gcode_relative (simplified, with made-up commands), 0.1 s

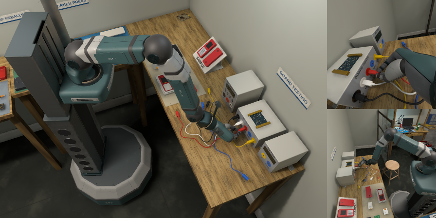R 712 -166 844, 75 38 -54, 35 -92 -17, 0, tips 12 38 124, 16 53 126, 7 45 63. Base. Camera 395 -763 1908, -1 56 -83, 100 -1 -2

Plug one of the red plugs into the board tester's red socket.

G91 G1 X1.1 Y0.5 Z0.2
